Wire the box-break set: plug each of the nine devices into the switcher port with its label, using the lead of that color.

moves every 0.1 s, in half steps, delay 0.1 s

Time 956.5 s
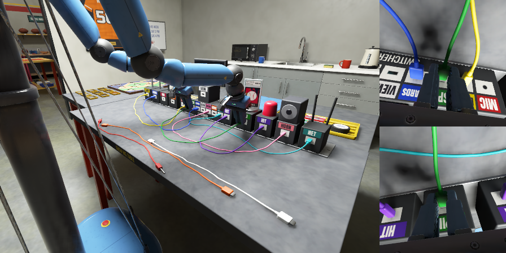C523 R556581453529591529429500571016e469512401 L500581510529591530429500570016e408507474

R512500512 L512500512
R514500514 L514500514
R516500516 L516500516502500498500
R518500515 L519500517
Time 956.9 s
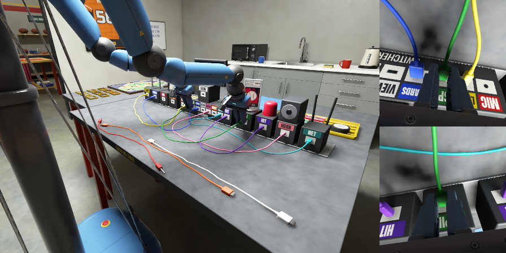C523 R557581454529592528429500571016e471511402 L500581510528591529429499571016e410505475

R516500516 L519500519
R521500519 L519500517
R523500521 L521500521
R526500524 L526500522
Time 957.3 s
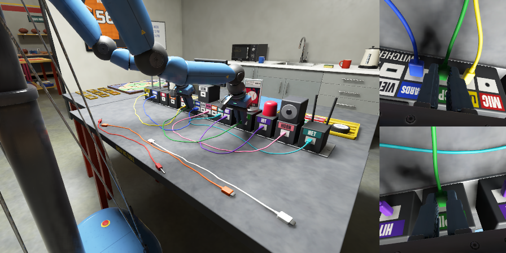C523 R557581454528592528429500571016e473510403 L501581511528592529429499571016e412504476

R528500528503500495500 L528500526
R533500531 L533500530
R535500533 L535500533
R538500537 L540500535
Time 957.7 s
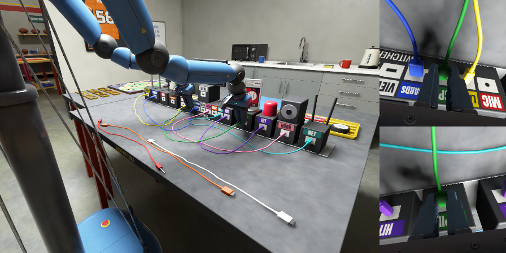C523 R557581454527593527429500571016e474509404 L501581511527592528429499571016e413503476

R512512510498500502500 L512512510498500502500 B500500500
hold
hold
hold
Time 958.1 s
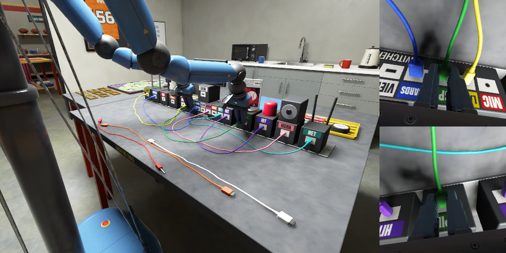C523 R558581454525593525429500571016e474510404 L501581511525593527429499571016e413503476

L512510512502500498500
hold
R507508505498500500500 L507506505498500502500 B500500500
hold
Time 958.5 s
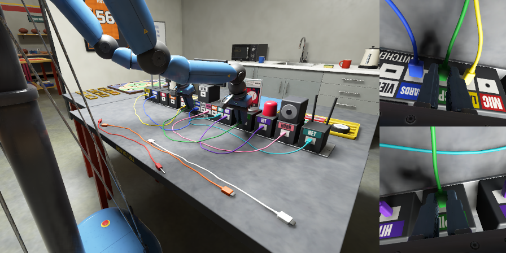C523 R558581454526593526429500571016e475509404 L501581511526593527429499571016e413503476

L507506505500500500500
L507508507
R507508507500500500511 L507508507500500500511
hold
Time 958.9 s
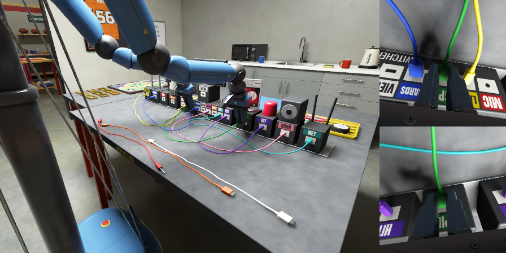C523 R558581454526593525429501571016e474510404 L501581511525593527429499571016e413503476

hold
hold
hold
hold
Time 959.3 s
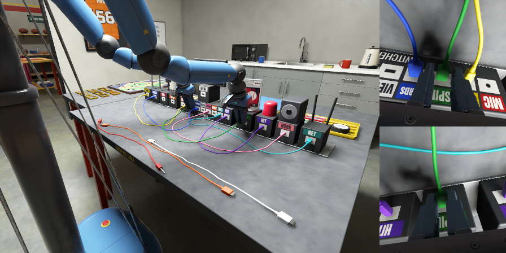C523 R558581454526593525429501571016e474510404 L501581511525593527429499571027e413503476

hold
L505504503
R505504503
R503496504502500500500 L505498503502500498500
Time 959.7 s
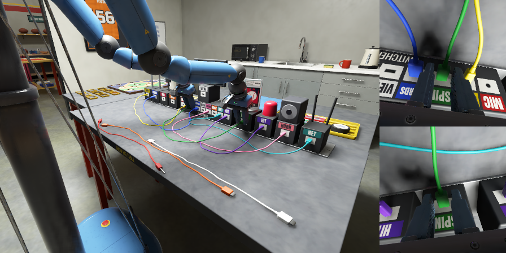C523 R558582455525593525429501570027e474510404 L501581511525593527429499571027e413503476

R500482500 L503490504
R486462488502506498500 L493470497
R465448471502516498500 L482450490502498498500
R443460454502524498500 L453454481502490498500
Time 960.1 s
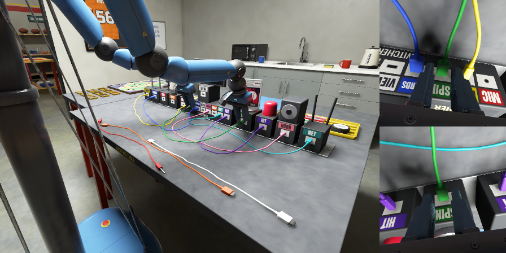C523 R556577453527593525432500573027e471511402 L501577511526593527429499570027e411505476

R433478445502532498500 L425472475502484498500
R429488442502536500500 L413486474502482498500
R431492444502538500500 L412492477502482500500
R433494443500538500500 L414494478500482500500
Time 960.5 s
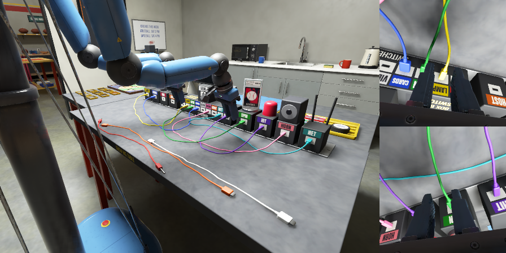C523 R542571441533592519451499587027e455516394 L485572506524592531422500562027e396512471

R433494445500536500500 L414494478500480500500
R434496447500536498500 L412494479502480500500
R433498445500536498500 L412494477502480500500
R436498447500536500500 L412496479500480500500
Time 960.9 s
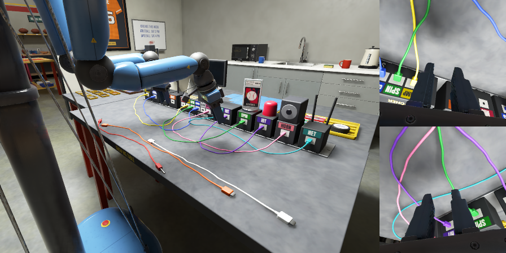C523 R527570429538592509478500598027e438516384 L466570501520592534413500550027e378516466

R438502451500538500500 L412500481500480500500
R440506452500538500500 L413504483502480500500
R441508454500536498500 L413506483502480500500
R441510456500536498500 L413508483500478500500
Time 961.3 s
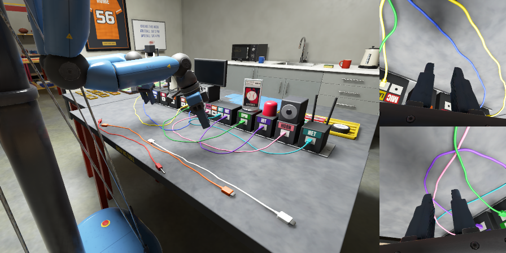C523 R513571418540592498506499600027e425514376 L446570497515591538407500536027e361516463

R443512456500536500500 L413510485500478500500
R443514456500536500500 L413512487500478500500
R445516458500538498500 L413514487502478500500
R445518460500538498500 L411518489502478502500
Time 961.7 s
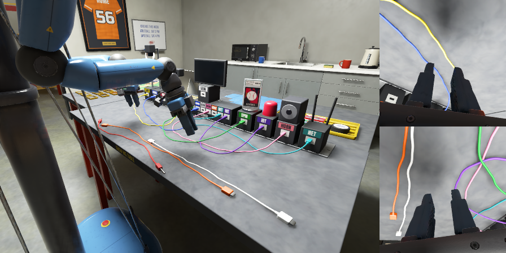C523 R500573408538591487533499594027e417510367 L427573493509591540402501520027e344514461

R446520462500536500500 L413520489500478500500
R448520463500536500500 L414522491500476500500
R448522463500538500500 L412524493502476500500
R448524463500538500500 L414526493502476500500
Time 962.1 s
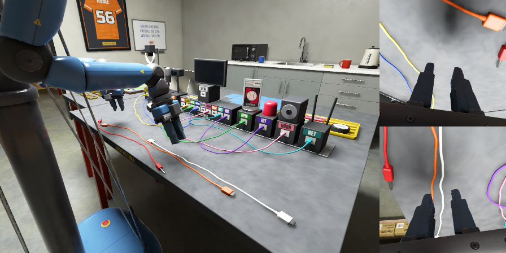C523 R489578400534591477558499581027e414507359 L407577491501591541400501502027e330509461

R448524465498536500500 L416528492500478500500
R451522467498534500500 L422526493500480502500
R455520470500532500500 L434522494500482502500
R466516477500524500500 L453516497500486500500
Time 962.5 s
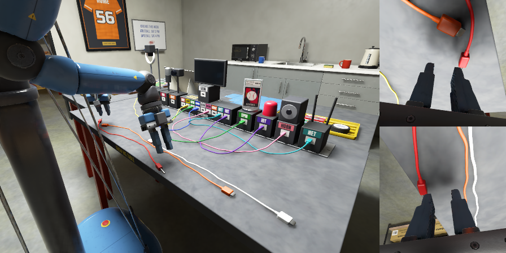C523 R478583392527591468578499563027e415505353 L390583490494591542401501486027e319503462

R480510485500516500500 L471510498500492500500
R489506496500508500500 L486504498500496500500
R496502501
hold
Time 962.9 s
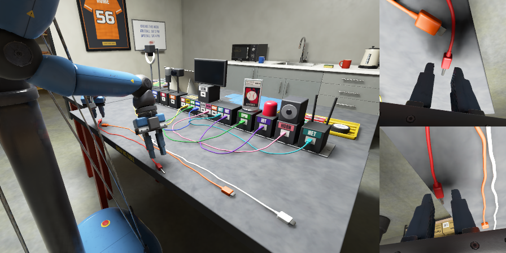C523 R473585389524591465584499554027e415503350 L384585489492591541402501480027e315500462

hold
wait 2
R501506492500500500497 L498506500500500500497
R502514486 L494514503500498502500
R502522484 L495522505
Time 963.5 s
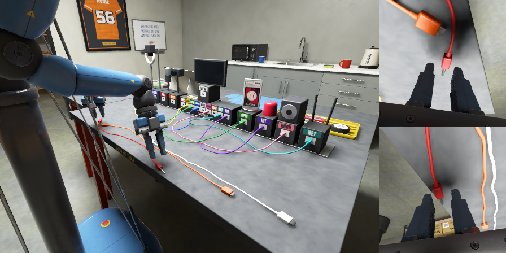C523 R474585389523591465584499554027e415503350 L384585489492591541402501480027e315500462

R500526484498500500500 L494528503
R501526490 L496526503
R502520498 L498520500
R500510500 L500510500
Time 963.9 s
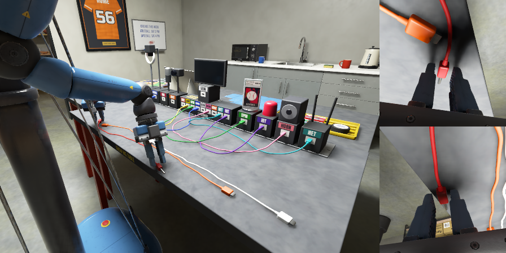C523 R474591386523590464584500554024e413504353 L382591490491591541402500479024e317502460

R500504500
L500500500
hold
R500498500500500500476 L500500500500500500476
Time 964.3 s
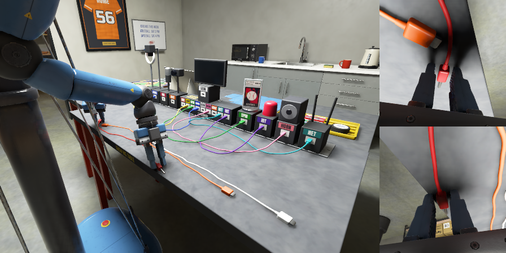C523 R474592386523590464584500554024e413504353 L383592490491591541402500479024e317502460

hold
hold
hold
hold
hold
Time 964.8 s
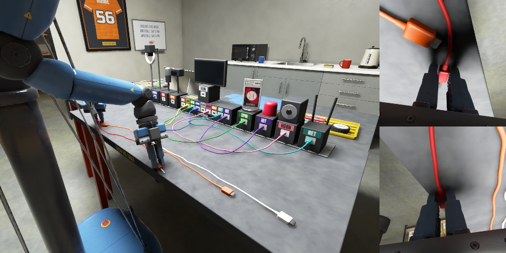C523 R474592386523590464584500554013e413504353 L383592490491591541402500479014e317502460

R500498500 L500498500
R500486502 L500486500
R503470504 L503470504
R507446509500498500500 L509446509
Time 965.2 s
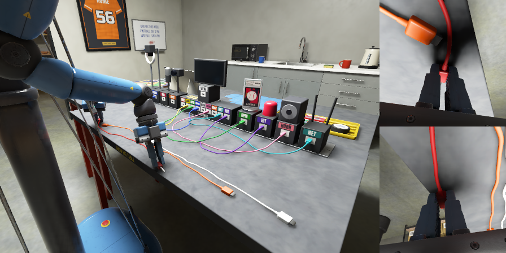C523 R474590386523590464584500554013e412504353 L383590490491591541402500479013e317501460

R515426520500496500500 L516426516500502500500
R527426545500488500500 L533426531500506500500
R537438569500480500500 L547438548502510500500
R545456586500476500500 L561456558502514500500
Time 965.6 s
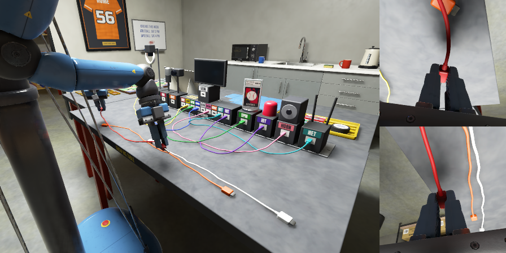C523 R478575393526591466580499560013e414504351 L388575495493591541402500482013e317501452

R549472596500474502500 L566472563500516502500
R549480600500472502500 L566480565500516502500
R547480600500470500500 L564480565500516500500
R545478598500470498500 L564478563500516500500
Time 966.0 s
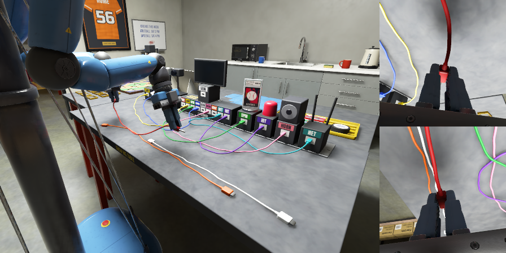C523 R489569414531591472566500575013e426511361 L402569509497591542400499494013e332508446

R543478599500470500500 L564478561502516500500
R539480601500468500500 L563480559500518500500
R534484604502466500500 L563484557500520500500
R525486603502466500500 L561486556500520498500
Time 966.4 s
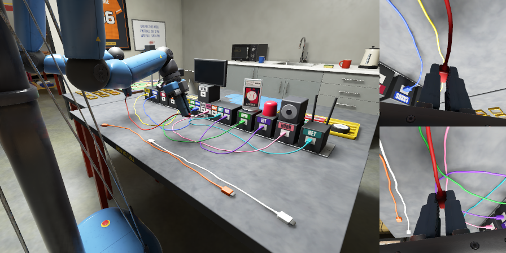C523 R498565437538590480546500589013e437516376 L416565523503591542400499507013e348514451

R519490600500464500500 L556488552500520498500
R508492596500462500500 L547492546500520500500
R499496591502462500500 L542496538502520500500
R493498586502462500500 L537498533502522500500
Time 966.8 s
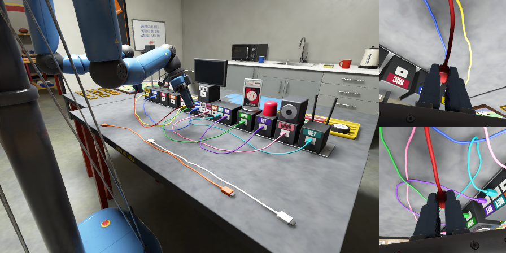C523 R501563459542590491520500598013e444517390 L428563534509591541403500523013e360516458

R486500583500462500500 L532500528500522500500
R481504580500464502500 L530504524500520498500
R477506576502464502500 L528506522500520500500
R471508575502462500500 L523508519500520500500
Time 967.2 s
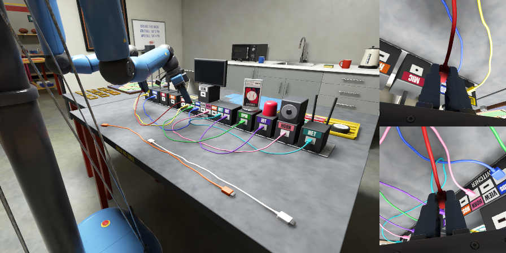C523 R498563477542591503492500600013e447516399 L435563540516590540408500538013e366517463

R466510572500462500500 L520510515500520500500
R462510568500464500500 L516510512500520500500
R462510568502464500500 L516510512500520498500
R462512568502462502500 L518512511500522498500
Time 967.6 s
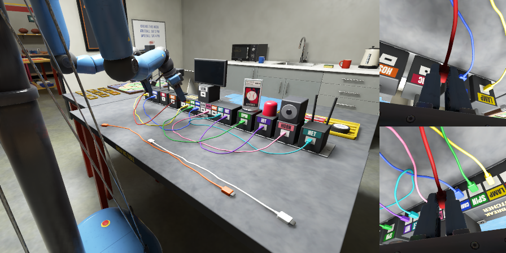C523 R489566495540590517461500592013e448514407 L440566544523590536416500554013e370517467

R462512568500462502500 L516512512500522500500
R462512568500464500500 L516512514500520500500
R465512564502466500500 L518512511500518500500
R472520555502472500500 L516520512500516500500
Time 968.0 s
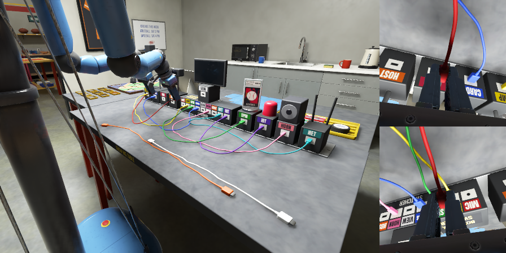C523 R482568508534590526439500579013e448513413 L444569546528590532424500565013e372516469

R484530541500480500500 L514530512500512500500
R496538527500488502500 L512538510
R505542518500494502500 L509542509500502500500
R507538509 L509536507
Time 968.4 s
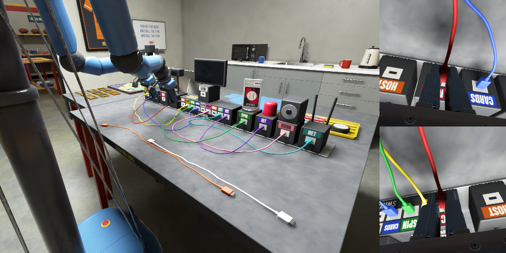C523 R479576516530591530429500571013e449510420 L447576549530591530429500570013e375516472

R505528505 L507528505
R503514504 L502516502
L500504500
hold
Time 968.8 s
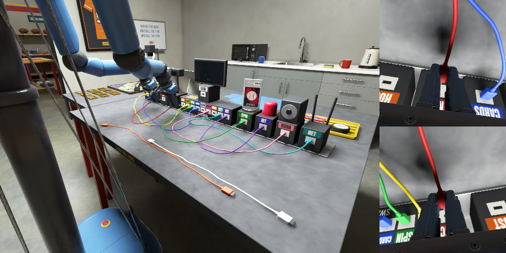C523 R480581518530591530429500570013e449509423 L448581550530591530429500571013e377516474

hold
L500498500
R504500499 L505498503
R506502501 L507498505
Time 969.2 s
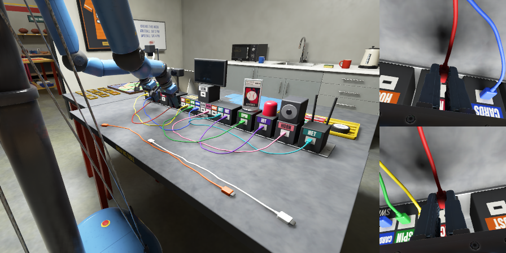C523 R480581518530591530429500570013e449509423 L448581550530591530429500570013e376516474

R509502503500500498500 L507498505
R509500505 L507500505
R507500507 L507500507
R507500507 L507498507
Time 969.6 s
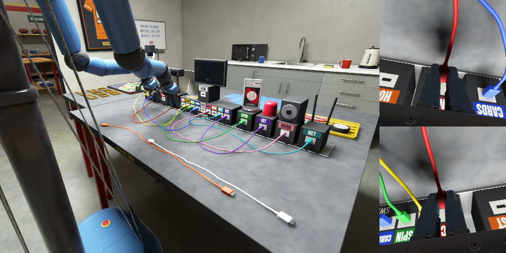C523 R482582519530590530429500570013e450509424 L450581551530591530429500570013e378515476

R507498507 L507498507
R507498507 L509500509
R509500509 L510498511
R509500509 L507498509
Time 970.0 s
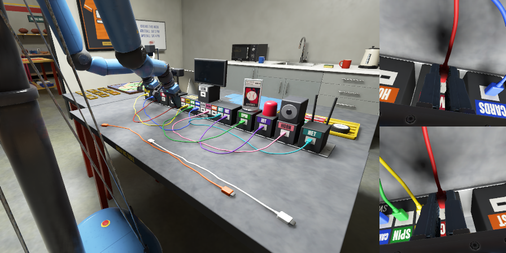C523 R483581520530590530429500570013e451508426 L451581553530591530429500571013e380515478

R509500507 L507498509
R509500509 L509498509
R512500510 L512498512502500500500
R512500512 L512498512
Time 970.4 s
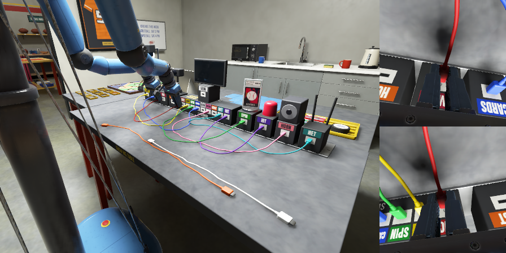C523 R485581522530590530429500570013e452506429 L452581554530591529429500571013e381514479

R512500510 L512498512
R512500510 L512498512
R514500512 L515498516
R516500516 L519498517
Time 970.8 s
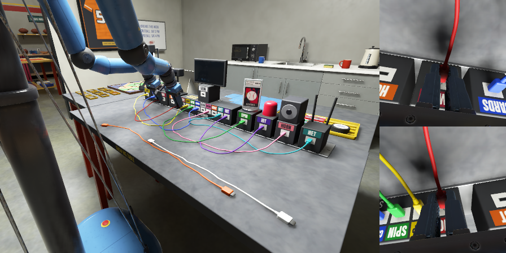C523 R486581523530591530429500570013e453505431 L453581555529591529429500571013e383513481

R519500519 L521498521
R519500519 L522500523
R517500518 L522498523
R516500516 L519498517
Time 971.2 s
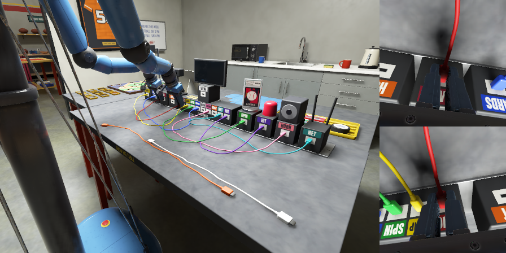C523 R487581524530591529429500570013e454504433 L455581557529591529429500571013e384513482

R521500519 L521498521
R524500523 L524498525
R526500526 L526498528
R530500528 L529498530
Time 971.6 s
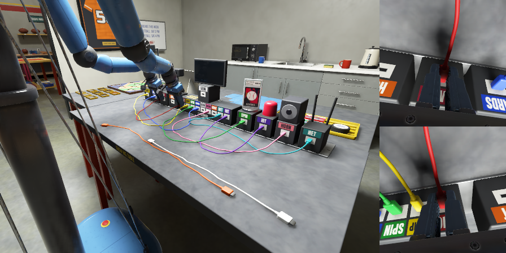C523 R487581524529591529429501570013e454503435 L455581557529591529429500571013e386512484

R533500531 L533498533
R536500535 L536498537
R510512511498500502500 L510512511498500502500 B500500500
hold
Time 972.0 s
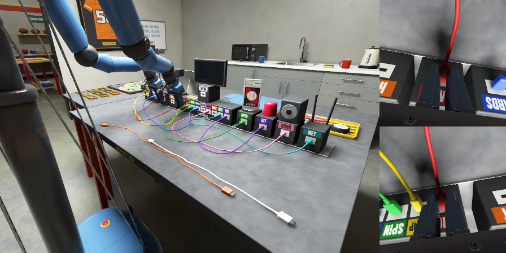C523 R487581524528592528429501570013e455502436 L455581557528592528429500571013e387512485

hold
R512510510 L512510510
hold
hold
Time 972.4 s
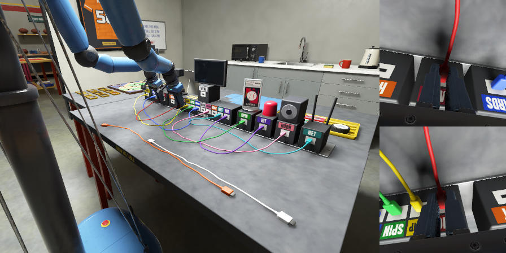C523 R487582524528592527429500570013e455502436 L455581557527592528429500571013e386512484

R507506507498500500500 L507506507 B500500500
hold
hold
hold
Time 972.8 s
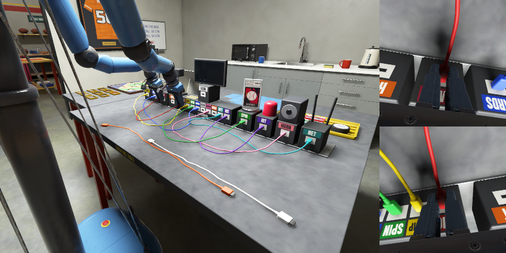C523 R487582524527592526429501570013e454502436 L455581557527592528429500571013e386512484

hold
R503504504 L503504504
hold
hold
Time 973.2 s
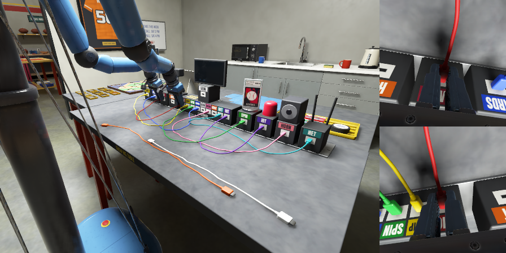C523 R487582524528592526429501570013e454503435 L455581557527592528429500571013e385513483

hold
R503504504500500500517 L503504504500500500517
hold
hold
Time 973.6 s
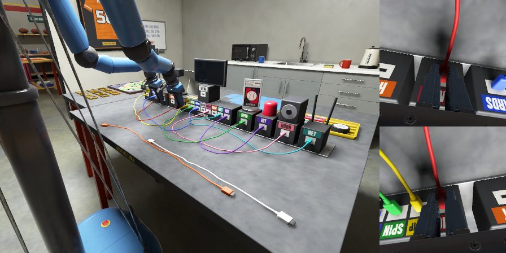C523 R487582524528592526429501570013e454502435 L455581557527592528429500571013e385513483

hold
hold
hold
R502500502 L500496500
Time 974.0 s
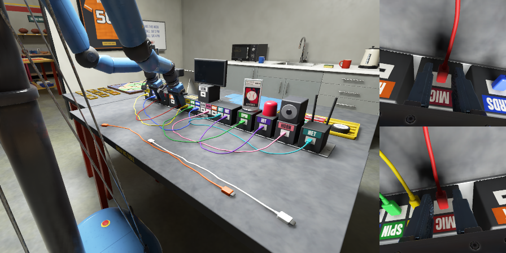C523 R488582525527592526429501570030e454502435 L455582557527592528429500571030e385513484

R502496502 L502490500
R502488502502500498500 L497478496500498500500
R499470494 L480462487500490500500
R495454479502504500500 L462456477500480500500
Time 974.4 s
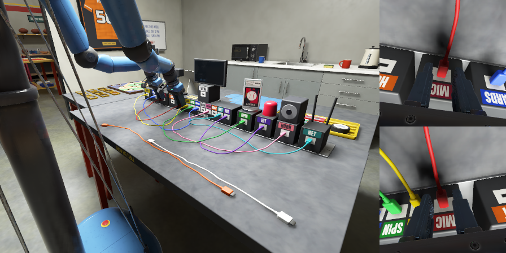C523 R488579525528592527429501570030e454504433 L454577556526592528427500568030e383513481

R493460451502514500500 L451468471500472500500
R495474428502522500500 L447484471500466500500
R500484419502526500500 L448490473500464500500
R502490419500528498500 L448492475500464500500
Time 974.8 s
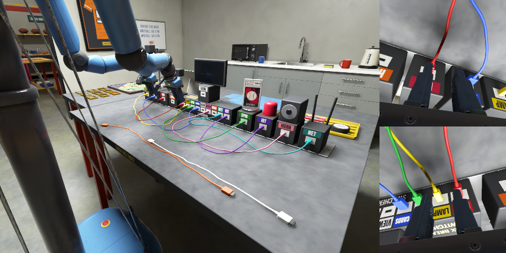C523 R487573513531592525438500578030e451509423 L444572551520592533414500552030e377515475

R504494419500528498500 L448494475500464500500
R504494419500528500500 L448496475502464500500
R504494417500528500500 L448494473502464500500
R504494417500528500500 L448492473500464500500
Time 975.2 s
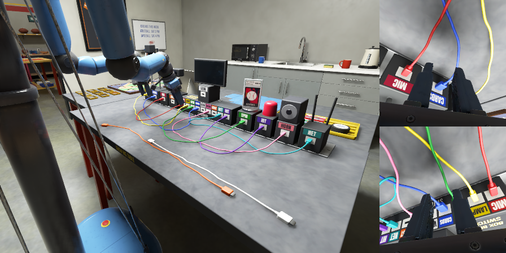C523 R488571495536592518456500590030e448514409 L432571545511592538403500526030e370517467

R504494417500528498500 L448494473500464500500
R506494418500528498500 L450496475500464502500
R507496422500528500500 L452498477500464502500
R507496422498528500500 L452498477500464500500
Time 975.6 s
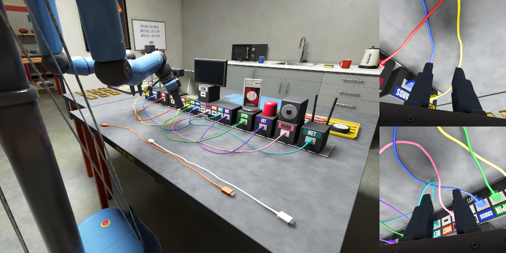C523 R489570477539591510476500597030e445516395 L421569539499592540400500498030e364517461

R507498424498528500500 L452498477500464500500
R507500424500528498500 L452498479500464500500
R509500424500528498500 L454500476500464502500
R511500424500528500500 L454500478500464502500
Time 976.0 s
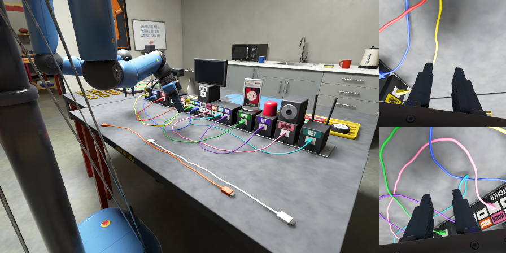C523 R491569458541591500500500600030e441516382 L409569534487592538405500468030e359516456

R509500426500528500500 L456502478500464500500
R509502426500528498500 L457502480500464500500
R511502428498528498500 L457502480500464502500
R512504430498528500500 L457502480500464502500
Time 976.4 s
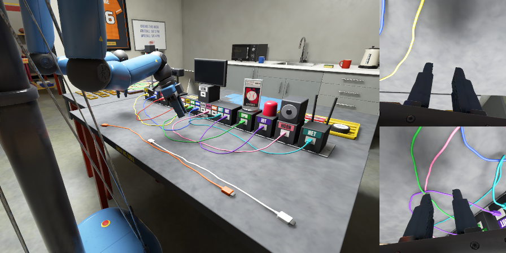C523 R493569443541591493519499598030e438516375 L400569530478592534416500446030e357515454

R512504430500528500500 L459504480500466502500
R511504428500528498500 L459504480500466500500
R512504430500528498500 L459504482502464500500
R514506429500528498500 L461506482500464502500
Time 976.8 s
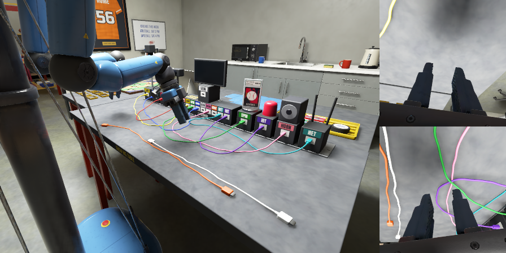C523 R495570427538591484539499592030e432514369 L391570525470591527434500425030e355515451

R514506431498528498500 L461506482500464502500
R514506431498528500500 L461506482500464502500
R512506431500526500500 L463506481500464500500
R511506436500526498500 L463506481500464500500
